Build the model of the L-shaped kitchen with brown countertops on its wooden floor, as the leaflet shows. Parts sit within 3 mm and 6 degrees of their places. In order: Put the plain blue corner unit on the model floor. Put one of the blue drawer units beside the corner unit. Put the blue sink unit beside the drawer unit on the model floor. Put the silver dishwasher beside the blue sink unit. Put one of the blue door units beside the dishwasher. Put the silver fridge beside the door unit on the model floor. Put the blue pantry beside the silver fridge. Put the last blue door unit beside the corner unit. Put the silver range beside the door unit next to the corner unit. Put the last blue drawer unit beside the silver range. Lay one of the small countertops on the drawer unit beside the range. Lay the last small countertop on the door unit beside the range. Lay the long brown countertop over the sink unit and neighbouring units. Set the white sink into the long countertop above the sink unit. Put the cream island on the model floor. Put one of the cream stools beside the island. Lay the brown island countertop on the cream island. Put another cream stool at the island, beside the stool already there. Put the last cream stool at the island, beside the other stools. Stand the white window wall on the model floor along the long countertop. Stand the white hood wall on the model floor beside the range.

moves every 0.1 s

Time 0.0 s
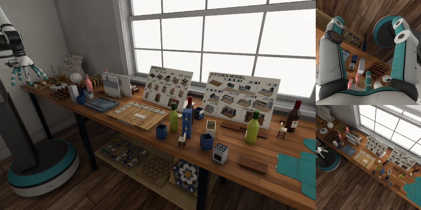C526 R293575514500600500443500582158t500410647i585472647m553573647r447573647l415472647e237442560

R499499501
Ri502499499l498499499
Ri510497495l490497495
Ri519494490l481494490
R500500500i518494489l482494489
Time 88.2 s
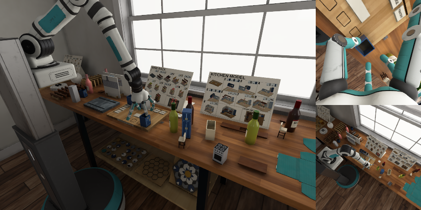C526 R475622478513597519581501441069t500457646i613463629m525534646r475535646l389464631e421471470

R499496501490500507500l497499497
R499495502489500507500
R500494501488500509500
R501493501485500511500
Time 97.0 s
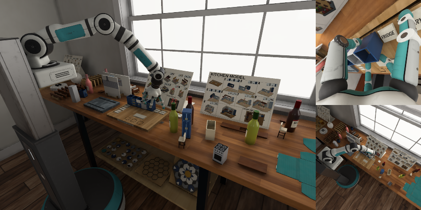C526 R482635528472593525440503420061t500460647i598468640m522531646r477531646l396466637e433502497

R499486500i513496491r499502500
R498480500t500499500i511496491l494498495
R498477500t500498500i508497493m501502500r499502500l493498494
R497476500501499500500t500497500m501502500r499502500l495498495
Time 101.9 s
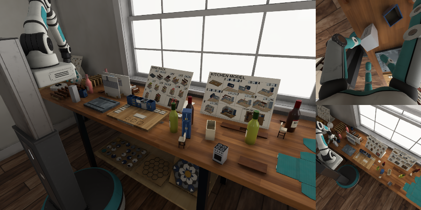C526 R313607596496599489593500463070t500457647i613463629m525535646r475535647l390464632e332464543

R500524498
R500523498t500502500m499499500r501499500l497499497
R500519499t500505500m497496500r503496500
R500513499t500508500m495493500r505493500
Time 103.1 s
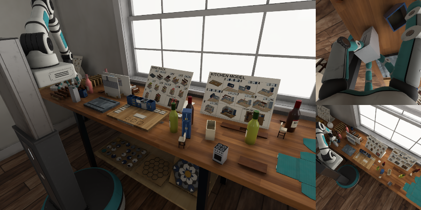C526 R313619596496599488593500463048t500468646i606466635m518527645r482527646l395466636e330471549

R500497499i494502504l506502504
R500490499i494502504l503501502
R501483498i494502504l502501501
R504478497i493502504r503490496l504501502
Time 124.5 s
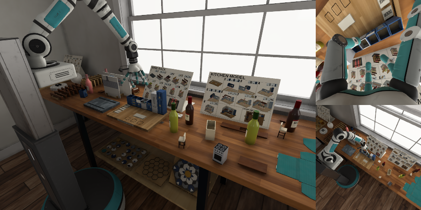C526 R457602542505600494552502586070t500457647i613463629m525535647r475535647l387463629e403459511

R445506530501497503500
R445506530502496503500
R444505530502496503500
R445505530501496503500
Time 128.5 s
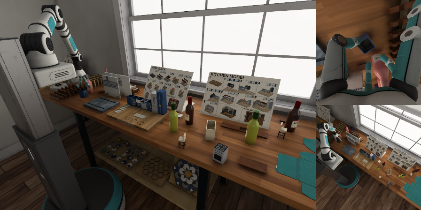C526 R320626622488599503525500597070t500457647i613463629m525535647r475535647l387463629e337484557

R503525498500504500500
R501523499t500503500m499498500r501498500
R500519499t500506500m497495500r503495500
R500513498t500509500m495493500r505493500
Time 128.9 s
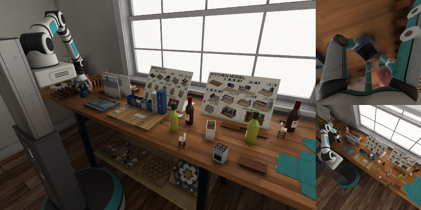C526 R320636622488599503528501596065t500460647i613463629m524533647r476533647l387463629e336491560

R501506498t500510500m494492500r506492500
R501501499501500500500t500506500
Rt500501500m497496500r501498500
R500499499t500506497i499500500m498497498r502496498l501500501
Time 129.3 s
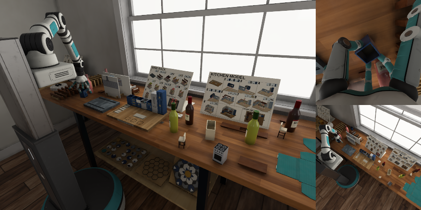C526 R320638622488599504528500596051t500466648i613463629m520527647r480528647l387463629e336493561

Rt500512495i497501503m496493496r504493496l505502504
Rt500516493i494502505m494490495r506490495l506502505
Ri493502505l506502505
Rt500514494i493502505l506502505
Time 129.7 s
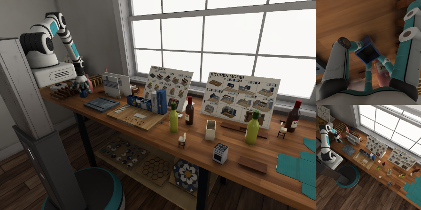C526 R320638622488599504528500596049t500468646i606465635m518527646r481527646l393465634e336493561

R500497498i494502504l506502505
R500490498i494502504m496490496l506502504
R500482499i494502504r504490496l506502504
R500472499i494502504l507502504
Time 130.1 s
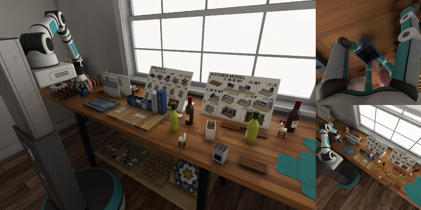C526 R320635622488599504528500596049t500468646i598468640m518527646r482527646l400468639e336490560

R501465498i493502504l507502504
R503457497l507502504
R507454495i496502502l506502503
R517463490500501500500
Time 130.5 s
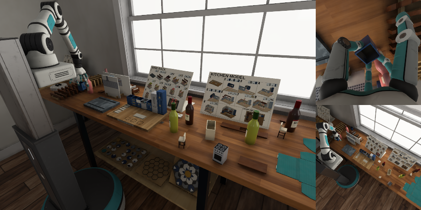C526 R321618621488599504528499596049t500468646i592470644m518527646r482527646l408470644e338477554

R529477484499503500500i497501501m497489496r503489496l503501501
R541491477499503500500
R549500473500503500500
R553505470500504500500
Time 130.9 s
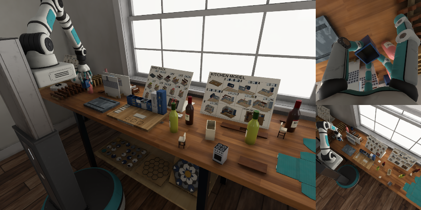C526 R338613612488599504532500595049t500468646i589471645m519527646r481527646l411471645e347468549

R554505469500504499500
R553504468500504499500
R552504466500504500500
R552504465500504500500
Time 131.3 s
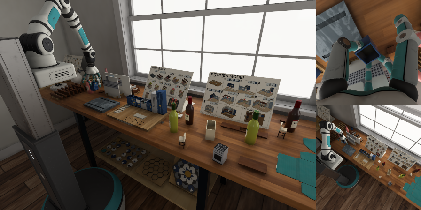C526 R360615599488599505538500593049t500468646i589471645m519527646r481527646l411471645e360464545

R552504464499504499500
R550503462499504499500
R549503461500504499500
R547504459500504499500
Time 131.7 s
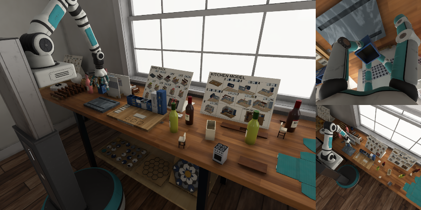C526 R382617583489599506543500590049t500468646i589471645m519527646r481527646l411471645e373462539

R546504457500504500500
R545503455500504500500m498489496r502489496
R543503454500504499500
R541503453499504499500
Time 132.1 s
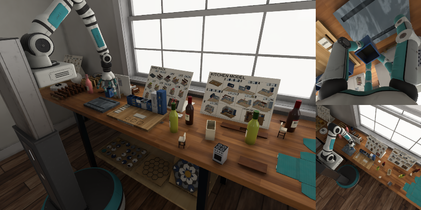C526 R401619564489599507549499587049t500468646i589471645m519526646r481526646l411471645e387461530

R539504451499503499500
R537504449500503500500
R535504448500504500500
R534504447499503499500
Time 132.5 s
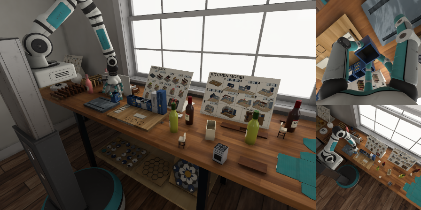C526 R417620543489599508553499585049t500468646i589471645m519526646r481526646l411471645e400461518

R532504446499503499500
R529504446499503500500
R527504448499503500500
R523506454m499488496r501489497
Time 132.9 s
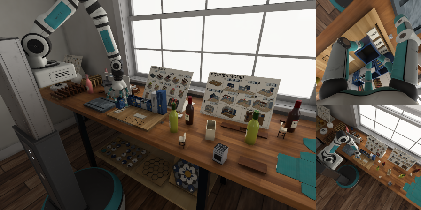C526 R430622520489599508557500582049t500468646i589471645m519526646r481526646l411471645e410463504

R518510462500502499500
R512515475
R506517486
R502512494
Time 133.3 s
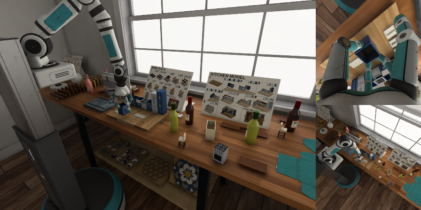C526 R436628509490599508558499581049t500467646i589471645m519526646r481526646l411471645e417468496

R500505498
hold
hold
hold
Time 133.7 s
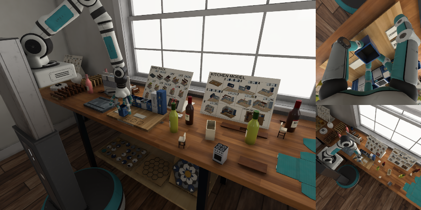C526 R436630508490599508558499581049t500467646i589471645m519526646r481526646l411471645e417469496

hold
hold
hold
R498500500
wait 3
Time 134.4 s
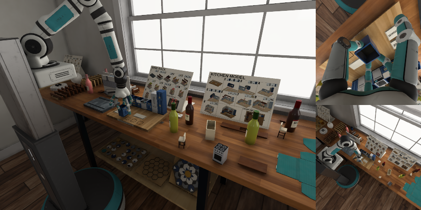C526 R436630508490599508558499581049t500467646i589471645m519526646r481526646l411471645e418469497

R499500499500501500500
R499502500499501500500
R499504500
R498505500499500501500t500515494m500489497r500488497
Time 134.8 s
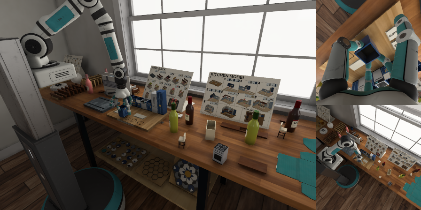C526 R436632508490599507559500581049t500467646i589471645m519526646r481526646l411471645e418470497

R498505500
R499505500
R499505500
R499504499500501500500
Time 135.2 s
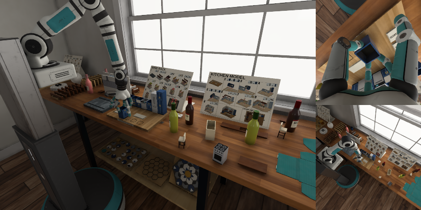C526 R435634509489599506559501581049t500467646i589471645m519526646r481526646l411471645e420473498

hold
hold
R499499499
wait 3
Rt500514494m498491497r502492497
Rt500506498m500496499r500495499
Rt500499500m501500500r499500500
Rr499500500
Rm501501500r499501500
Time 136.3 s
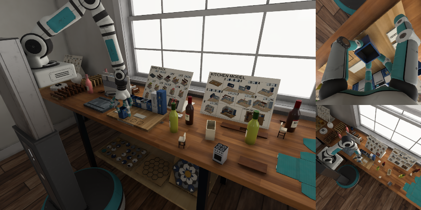C526 R435634509489599506559501580052t500465647i589471645m520527646r481528646l411471645e420473498

Rt500500499
Rt500498500i503499499m502502500r498502500l497499499
Rt500495500m503504500r496504500
Rt500496500m502503500r497503500
Rt500498500i509497495l491497495
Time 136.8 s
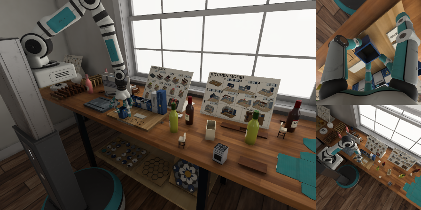C526 R435634509489599506559501580061t500461647i592470644m523530646r477531646l408470644e420473498

Ri513496492m500501500l486495491
R500494500t500498500i515495490m501502500r499502500l485495490
R500487500i512496491m501502500l489497492
R499481499i508498493m501502500l492498494
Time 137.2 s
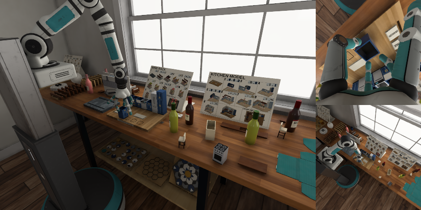C526 R436631509489599506559501580064t500459647i609464633m524532646r477532646l392465633e418471498

R498478499500499500500i505499496l495499496
R499478499500490499500t500498500i503499497m502502500r498502500l497499497
R499481500500478499500
R499485500500467498500i504499496l498499498
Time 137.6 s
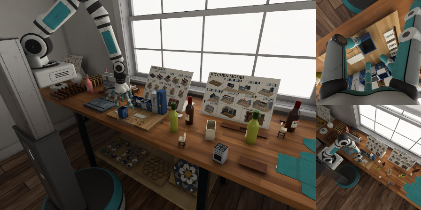C526 R435622509490599504540501592069t500457647i610464632m525534646r475534647l390464632e413463497

R499489500500460498500m500501500l498499498
R498492500500457499500l496499496
R499493500499456499500l499500499
R498494500499455500500l499500499
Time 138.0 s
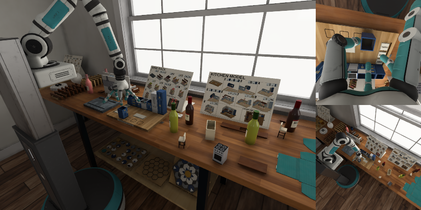C526 R435619509491600497477501597070t500457647i611465631m525535646r475535647l387464629e409460499

R497496500499455501500
R496500500499456501500
R496505500499457502500
R497505500500469502500
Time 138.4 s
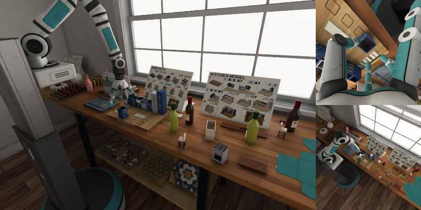C526 R434620509492599491423500564070t500457647i611465631m525535646r475535647l387464629e408461502

R499502500500486501500
R499500499
hold
hold
